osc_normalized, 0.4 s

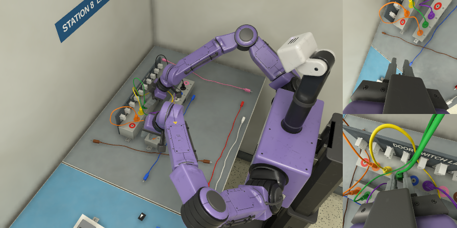R 657 -93 86, 50 28 -82, 49 -87 0, 21. L 514 160 230, 50 -8 -86, -83 -34 -45, 21. Base. Camera 149 740 1149, 27 -59 -76, -91 -42 0

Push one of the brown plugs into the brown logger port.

[-0.005, -0.004, 0.032, 0.000, 0.000, 0.000, 0.56, 0.015, -0.001, -0.001, 0.019, -0.006, -0.014, 0.56, 0.000, 0.000, 0.000]
